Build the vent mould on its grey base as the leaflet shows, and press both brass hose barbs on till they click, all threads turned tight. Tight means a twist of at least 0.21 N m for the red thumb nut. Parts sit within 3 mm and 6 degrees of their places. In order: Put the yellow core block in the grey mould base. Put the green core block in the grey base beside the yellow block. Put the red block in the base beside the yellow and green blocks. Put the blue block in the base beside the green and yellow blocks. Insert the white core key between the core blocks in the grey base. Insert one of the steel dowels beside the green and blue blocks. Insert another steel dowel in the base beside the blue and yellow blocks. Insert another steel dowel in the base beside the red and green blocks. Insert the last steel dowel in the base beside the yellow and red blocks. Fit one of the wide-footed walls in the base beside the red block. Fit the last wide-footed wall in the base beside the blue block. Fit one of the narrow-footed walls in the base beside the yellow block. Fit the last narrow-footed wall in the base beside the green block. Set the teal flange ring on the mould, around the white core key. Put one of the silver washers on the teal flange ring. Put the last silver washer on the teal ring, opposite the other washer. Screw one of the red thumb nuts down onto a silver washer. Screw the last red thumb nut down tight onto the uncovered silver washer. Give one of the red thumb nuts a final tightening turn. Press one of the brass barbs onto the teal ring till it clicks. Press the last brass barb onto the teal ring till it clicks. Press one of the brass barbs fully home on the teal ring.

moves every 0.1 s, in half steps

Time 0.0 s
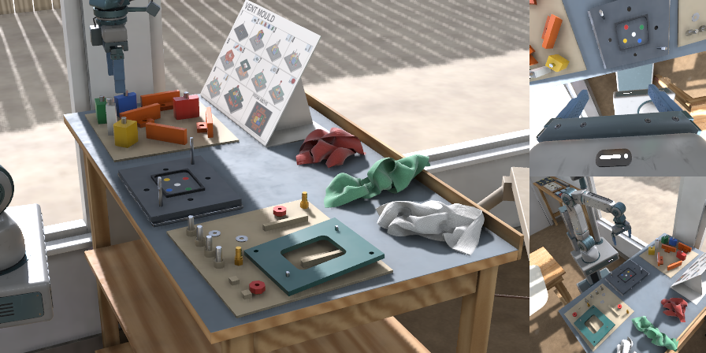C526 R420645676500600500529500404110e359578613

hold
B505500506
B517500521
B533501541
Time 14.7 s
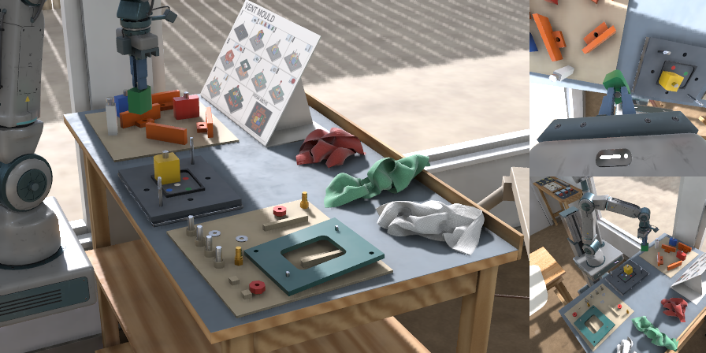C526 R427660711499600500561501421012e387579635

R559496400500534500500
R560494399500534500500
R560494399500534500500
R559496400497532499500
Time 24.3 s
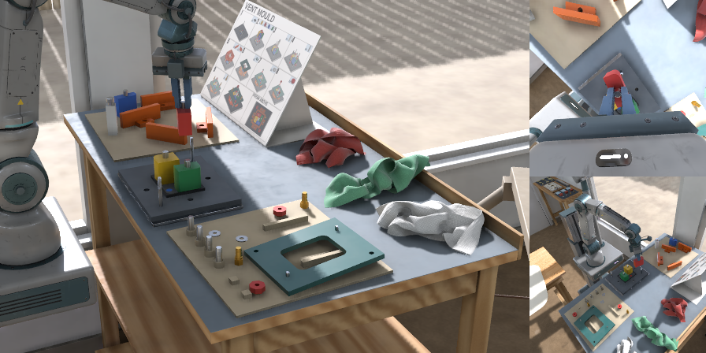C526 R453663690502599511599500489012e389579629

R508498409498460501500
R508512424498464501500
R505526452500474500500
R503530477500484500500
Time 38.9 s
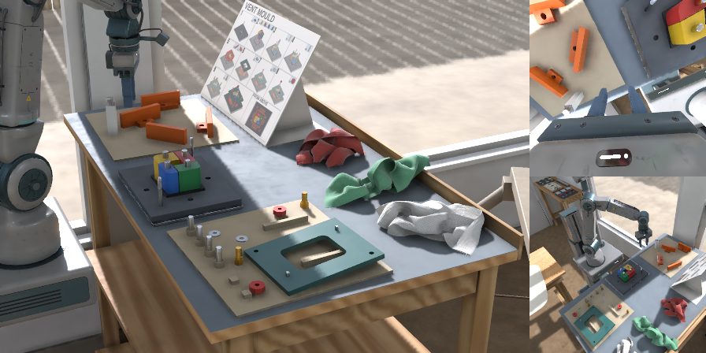C526 R418670717500600499503499400038e387580638

R445492603501494502500
R448492604503494501500
R448492604502494499500
R449496597
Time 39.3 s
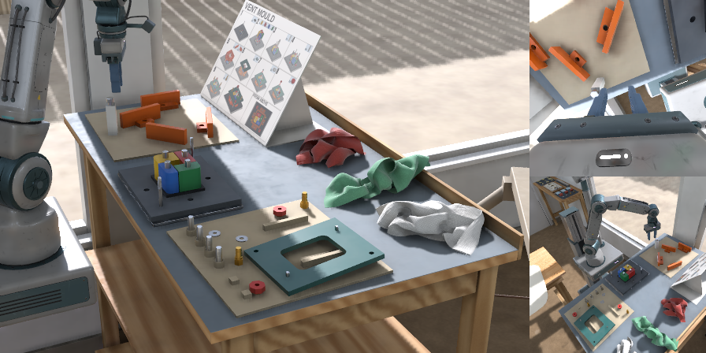C526 R407668737500600500507500400038e392584652

R452506589501496502500
R466518567501496502500
R482530539
R493528514
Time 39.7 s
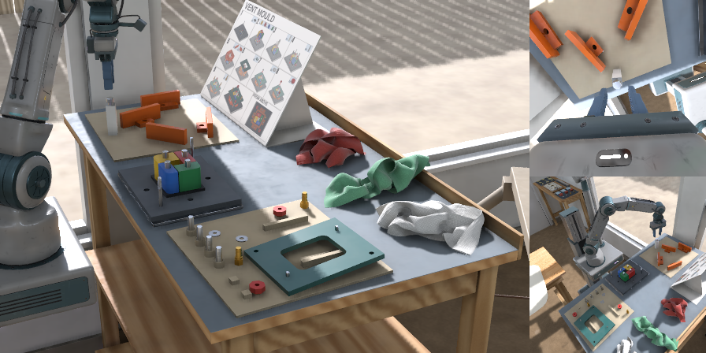C526 R401672749499600500509500400038e394590664

hold
R500504500
hold
hold
R500518500
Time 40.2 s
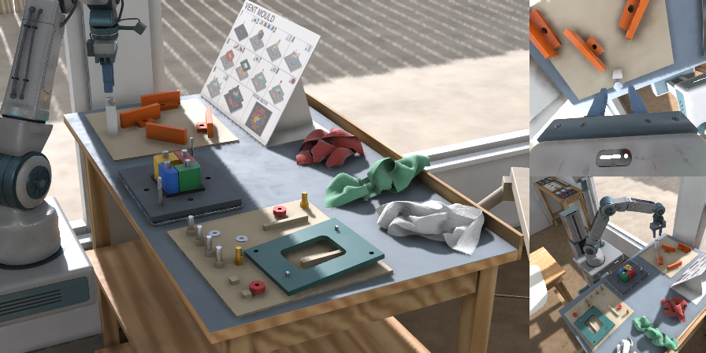C526 R401674749499600500509500400038e394590665

R500536500
R500550500500502500500
R499548498
R499540498
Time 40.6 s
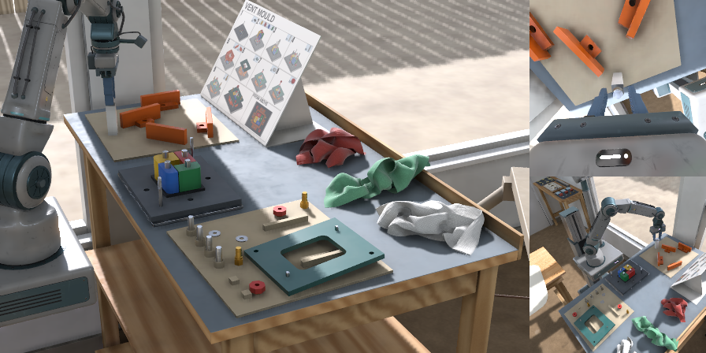C526 R401683749499600500508500400038e395592667

R499530498
hold
R500504500
hold
R500500500500500500462
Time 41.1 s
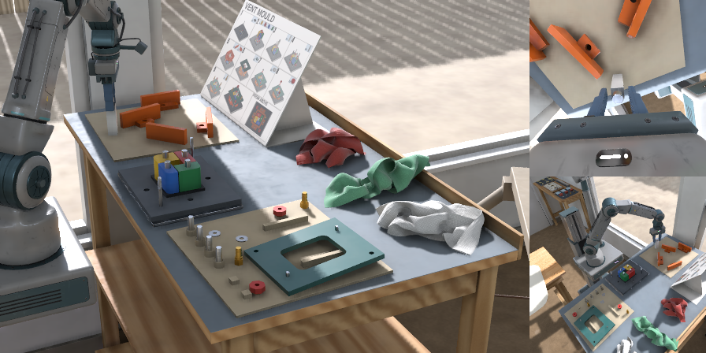C526 R401686749499600500508500400038e396592668

hold
hold
hold
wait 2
R501476497500498500500
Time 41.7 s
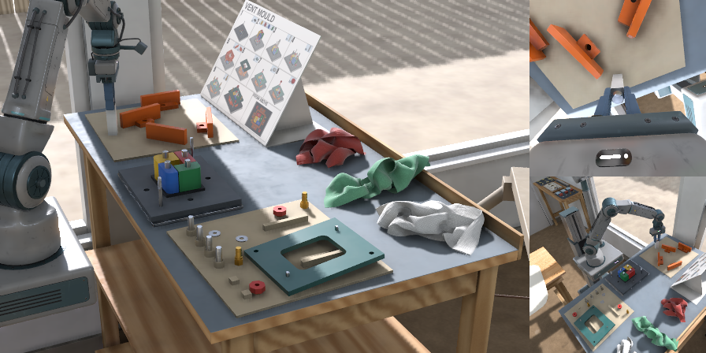C526 R401686749499600500508500400022e396592668

R506454493500496500500
R518438470500494500500
R534442443500492500500
R550452419500490500500
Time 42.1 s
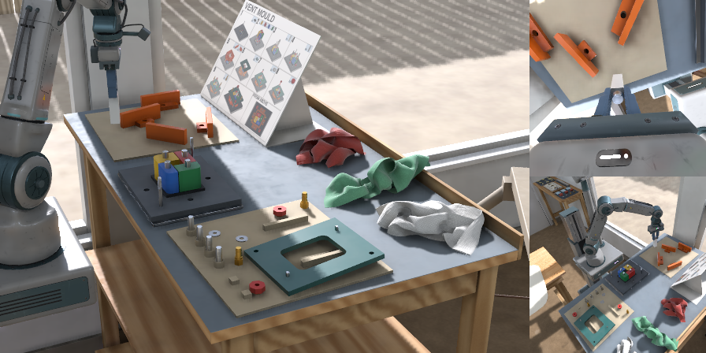C526 R405675742499600501513501401022e394588661

R557466407500490500500
R558476404499490498500
R560476403497490499500
R559474402498488501500
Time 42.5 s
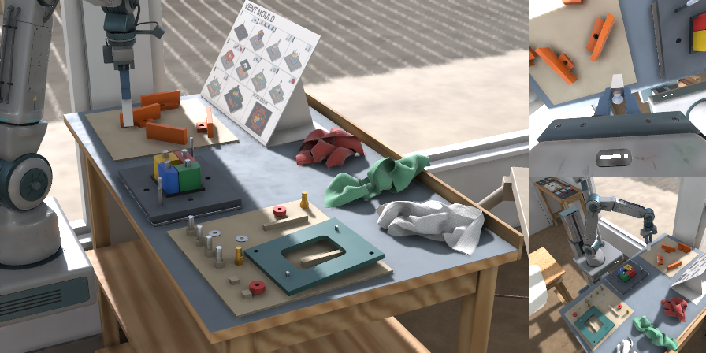C526 R417669723500600500520500402022e391582645

R559476402498488501500
R559476402500488500500
R558476404499490498500
R560474403500490500500
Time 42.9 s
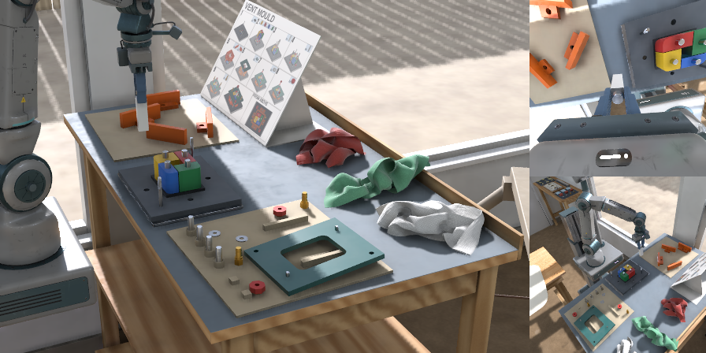C526 R429664703500600500528501404022e385579633

R560476403500490500500
R559476402498490501500
R557476402497488499500
R558476404497488499500
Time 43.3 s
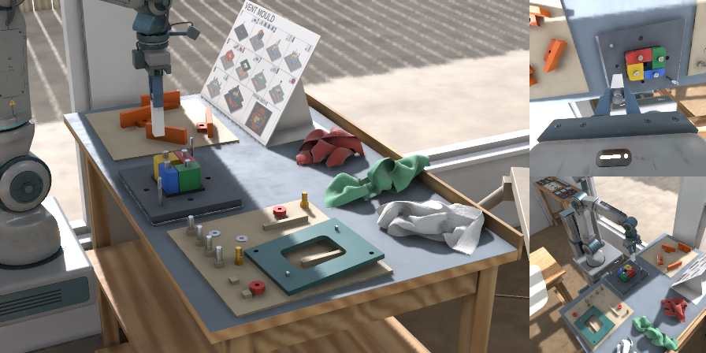C526 R440660684499600500535500406022e380578625

R558478404499490498500
R552496416500490500500
R540518432500492500500
R524534461
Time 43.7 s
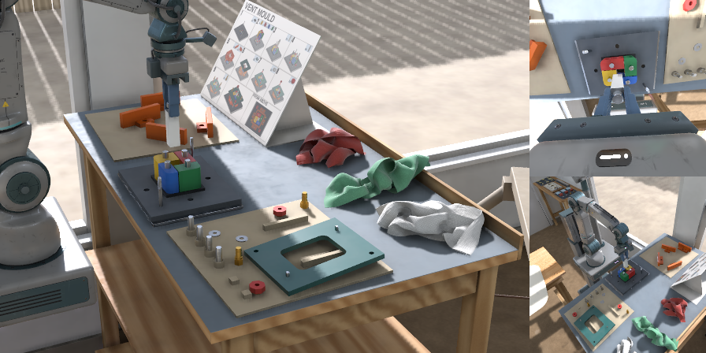C526 R450660668499600501541501409022e378578622

R511538484
R502524499
hold
R499500503500498500500
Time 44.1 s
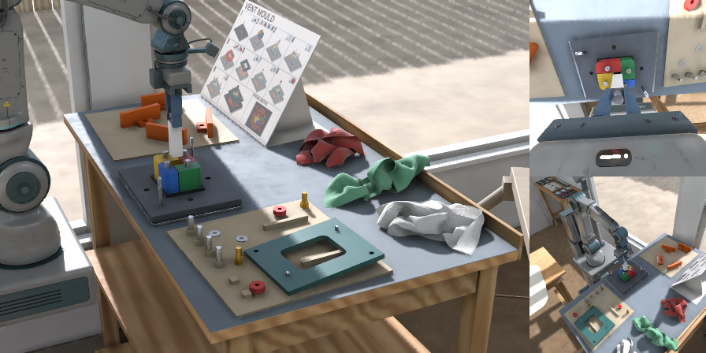C526 R450664667499600500541500409022e380578623

hold
R500500500
hold
R500506500
R500518500
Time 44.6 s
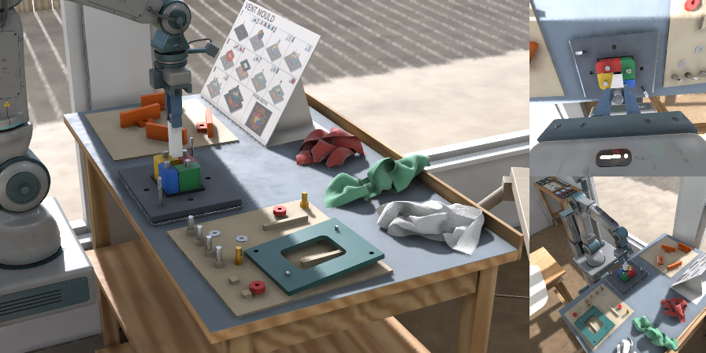C526 R450665667499600500542500409022e380578623

R500526500
R500526500
R500530500
R500540500
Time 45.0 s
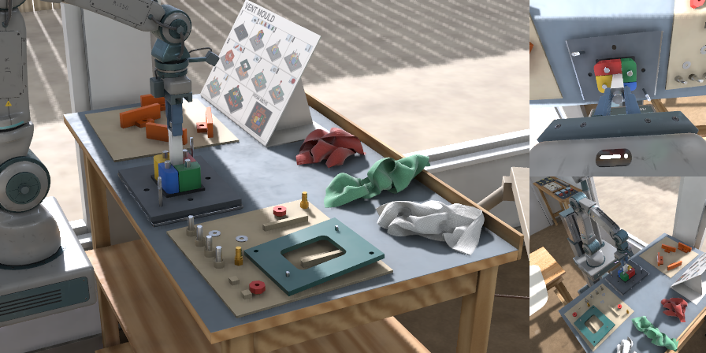C526 R450670667499600500542500409022e382578624

R500548500500498500500
R500550500
R498544501
R500532500
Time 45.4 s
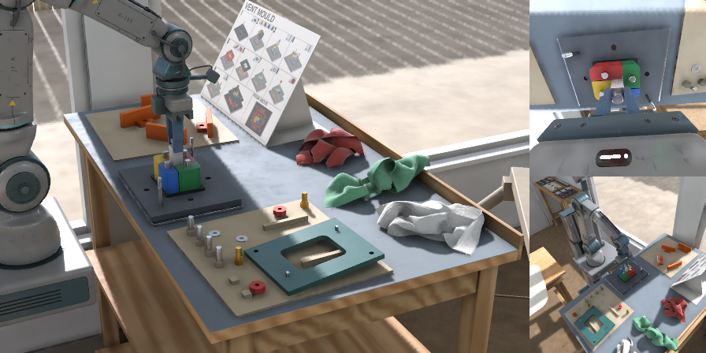C526 R450680668499600500543500410022e385578626

R500518500
R500508500
hold
hold
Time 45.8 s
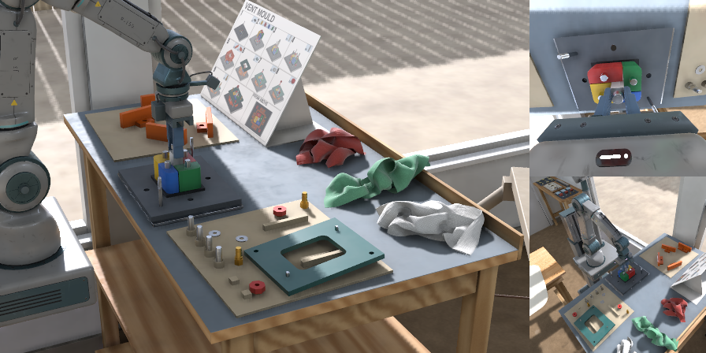C526 R450682668499600500543500410022e387578627

R500500500500500500510
R500500500500500500508
hold
hold
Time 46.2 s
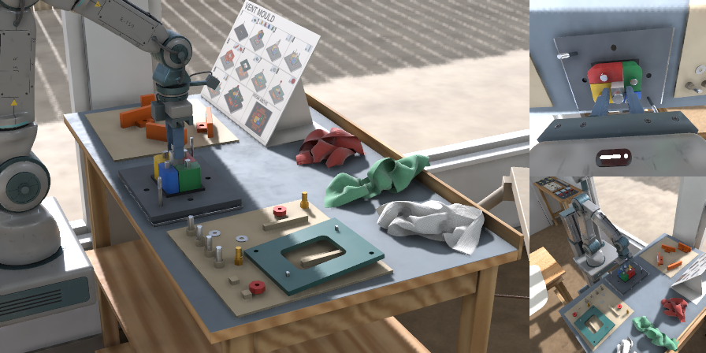C526 R450682668499600500543500410030e387578627

R500486500
R500464500
R503442488500506500500
R508434464500516500500
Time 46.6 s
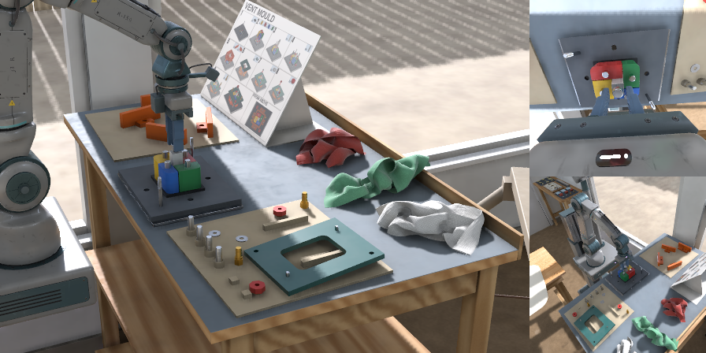C526 R450676667499600500542500409030e384578625

R517452434500524500497
R522490407500528500500
R527522392500530500500
R527534388500530500500
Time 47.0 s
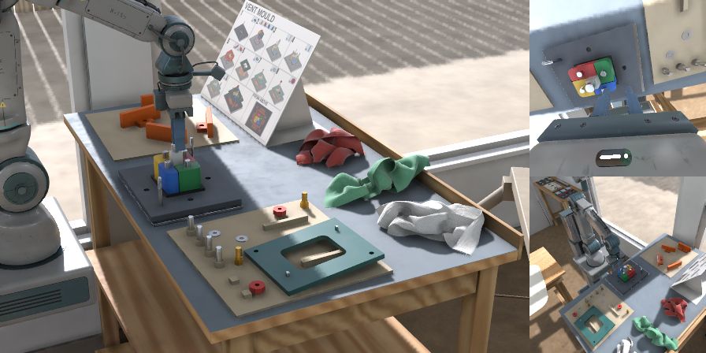C526 R454672651500600500524501403027e379578621

R527532388498530501500
R527532388498530501500
R525536393500530500500
R521542403499528498500
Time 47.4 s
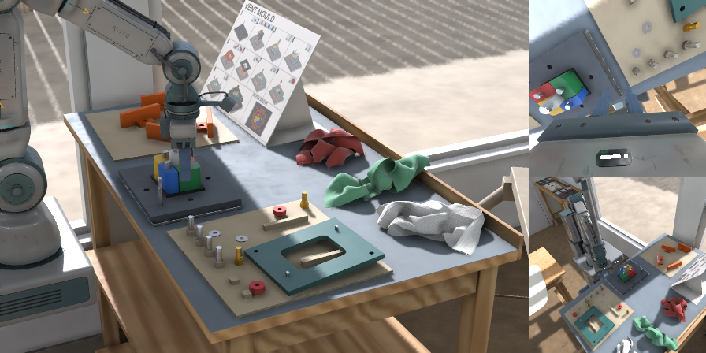C526 R460679628499600501504501400027e383578620

R517544429497522499500
R511544460497516499500
R504534485
R500518496500504500500
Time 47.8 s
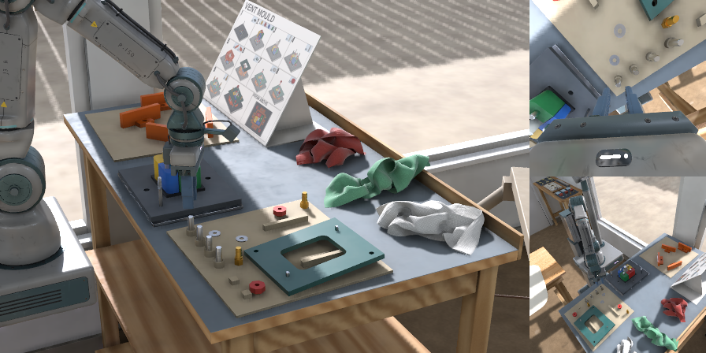C526 R462687618500600500492500400027e389579621

hold
hold
hold
R500514500
R500530500
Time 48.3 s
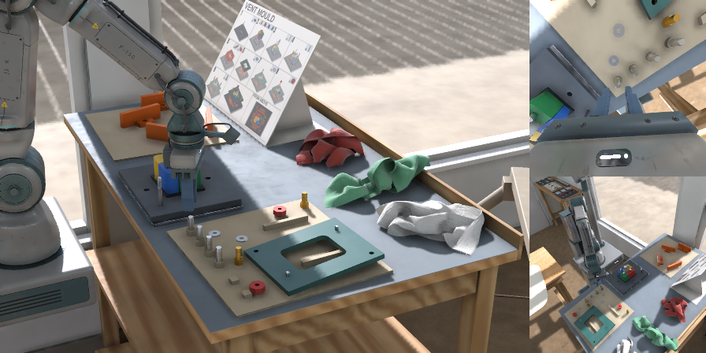C526 R462689618500600500491500400027e390579621

R500542500
R500540500
R500532500
R500522500
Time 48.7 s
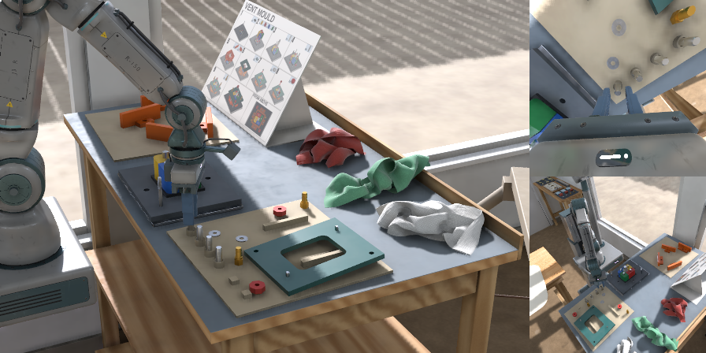C526 R462696618499600500491500400027e396580623

R500512500
hold
hold
R500498500499498498473
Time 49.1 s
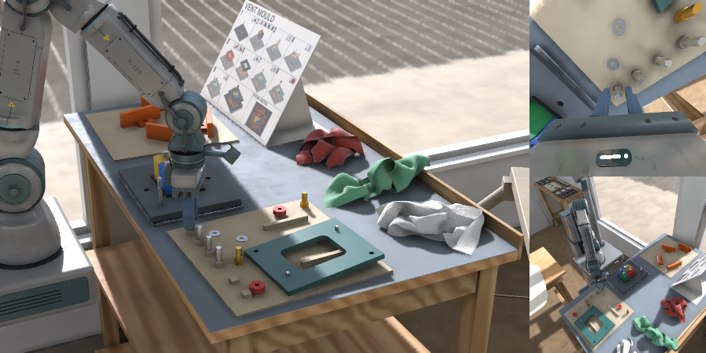C526 R462698618499600500491500400027e397580623

hold
R500500500500500500500
hold
hold
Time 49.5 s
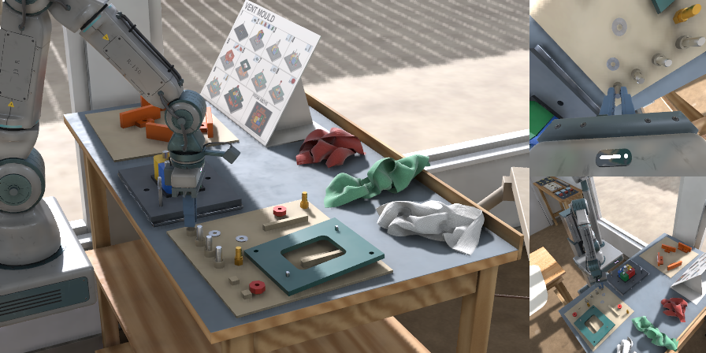C526 R462698618500600500491500400011e397580623

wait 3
R500502500
hold
hold
R500480500500502500500
R500456504500504500500
R496434526500512500500
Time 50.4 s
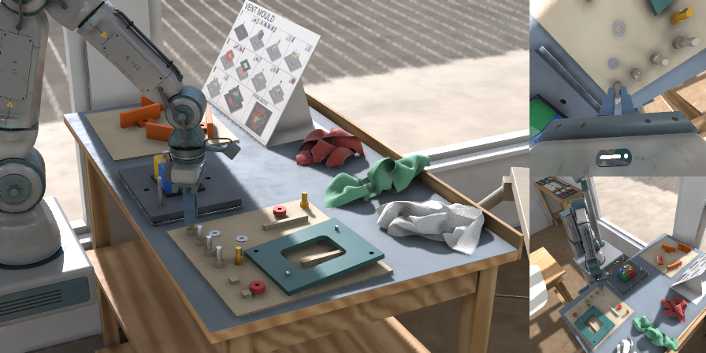C526 R462694618500600500490500400011e394579622

R494430551500520500500
R492440580500526500500
R491456598500528500500
R489470610500530500500
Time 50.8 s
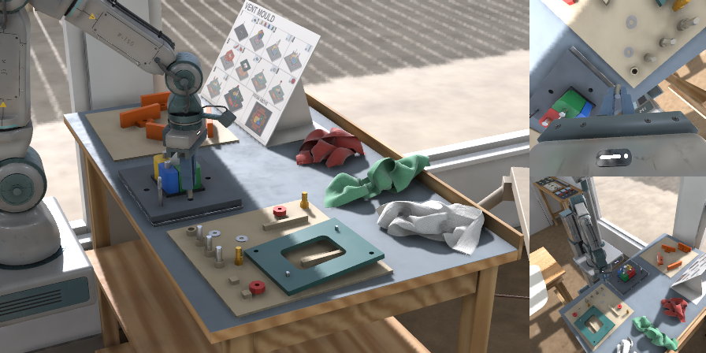C526 R460682632500600500474500403011e385578622

R490478605502528499500
R492510580503522501500
R495542548503516501500
R499554522
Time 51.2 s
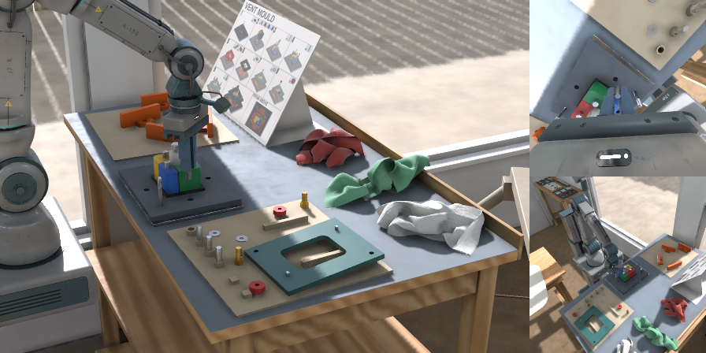C526 R459683649500600500459500409011e388578625

R499544507500504500500
R500524500
hold
hold
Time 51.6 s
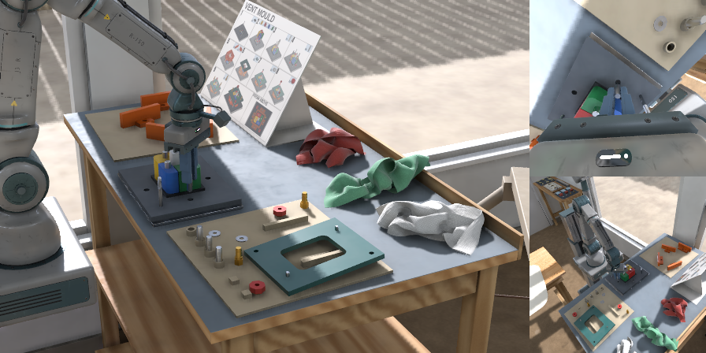C526 R459689650500600500458500409011e391579626

hold
hold
R500518500
R502532499502500499500
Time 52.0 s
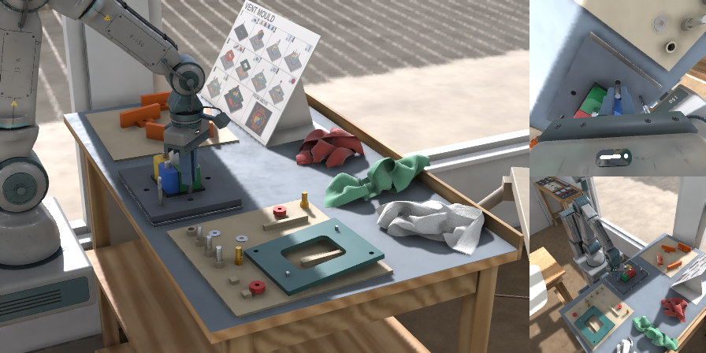C526 R459691650500600500458500409011e392579627

R502536499
R502524499
R497512499
hold
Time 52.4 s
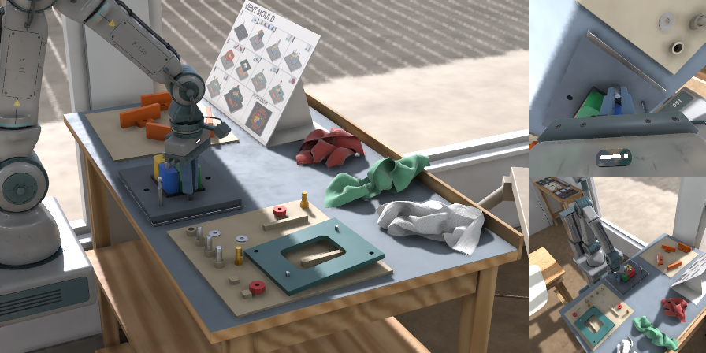C526 R459695650500600501458501409011e395580628

R500504500
hold
hold
R500514500
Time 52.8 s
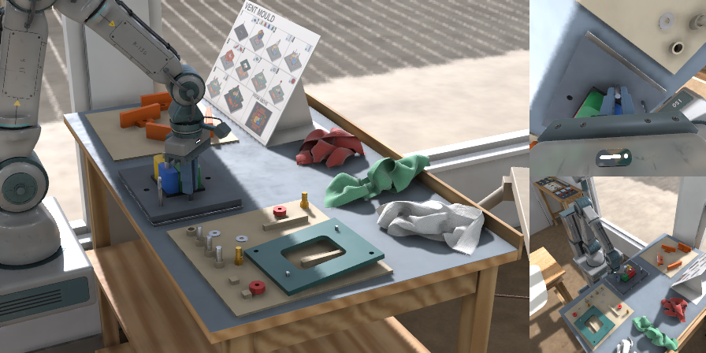C526 R459695650500600501458501409011e395580628

R500524500
R500532500
R500532500
R500526500
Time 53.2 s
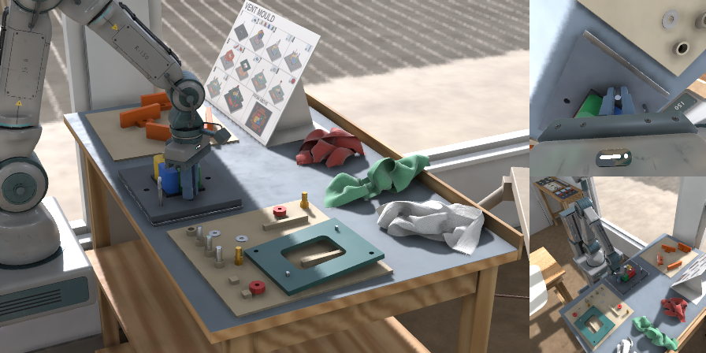C526 R459699650501600501458501409011e397580629

hold
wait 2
R498506501
R498498501
R498496501
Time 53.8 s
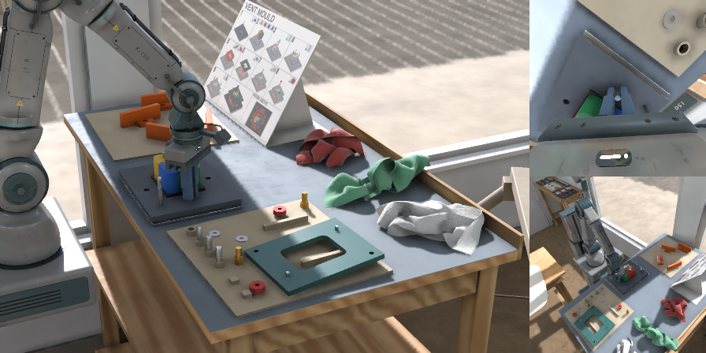C526 R459699650500600501458501409011e397580629

R498496501500500500500
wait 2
R500496500500500500510
R500496500500500500508
hold
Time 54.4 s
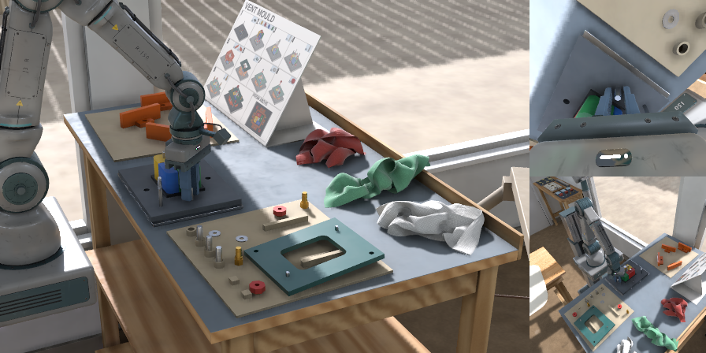C526 R459698650501600501458501409020e397580629

hold
R500486500
R500462500
R502440486500494500500
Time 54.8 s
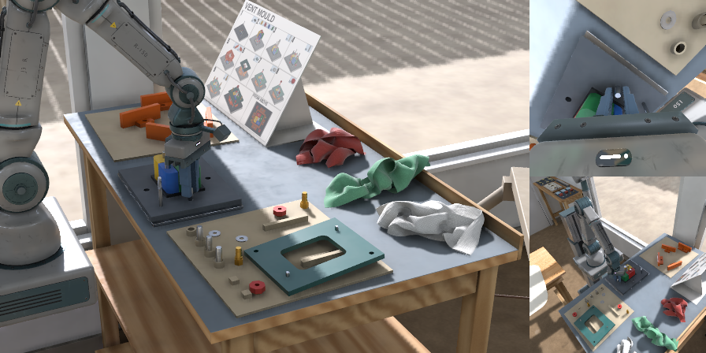C526 R459695650501600501458501409019e394580628

R507428462500486500500
R512438429498480501509
R520462402498476501500
R523484385499476503500
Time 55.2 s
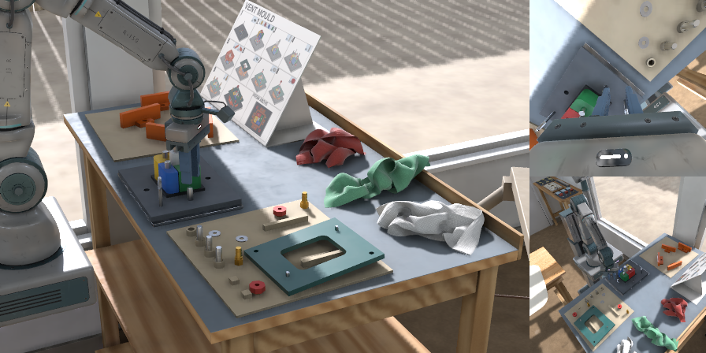C526 R461683638501600500469500405028e387578623

R525492378501476502500
R523498383500476500500
R520506393497476499500
R516518418497480499500
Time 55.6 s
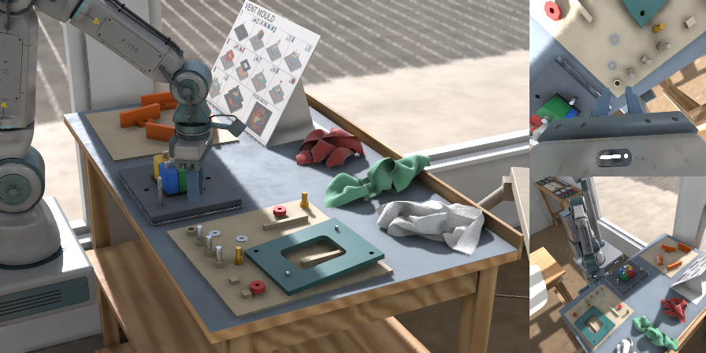C526 R466683614500600501485501401028e390579621

R509530452498488501500
R503530481498494501500
R501518497
hold
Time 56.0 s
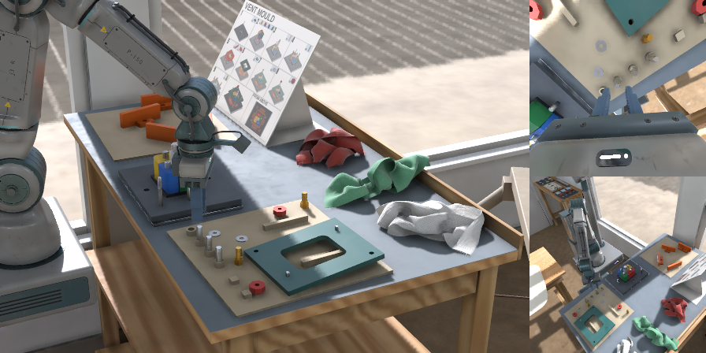C526 R467688608499600500491500400028e395580621

R500500500
hold
R500502500
R500516500
R501530502
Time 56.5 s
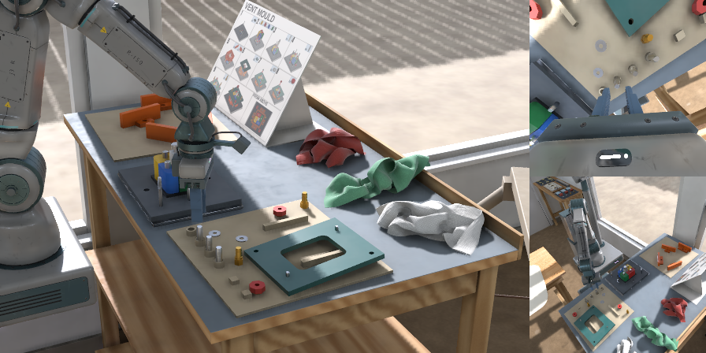C526 R467689608500600500491500400028e396580621

R501540502
R501540502
R500534500
R500524500502500499500
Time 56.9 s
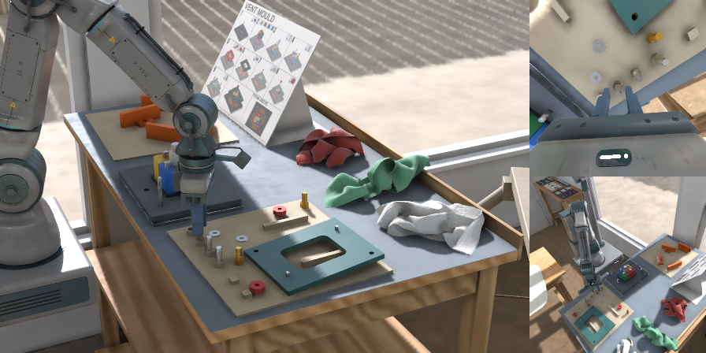C526 R467697608499600500491500400028e401581622

R500512500
hold
hold
R500500500500500500472
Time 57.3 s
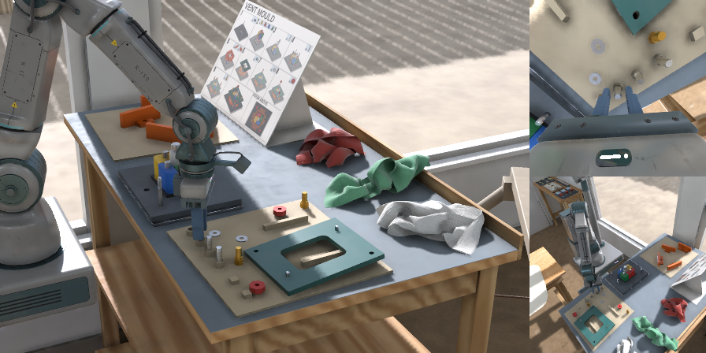C526 R467698608500600500491500400028e402581622

hold
hold
hold
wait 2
R500474500
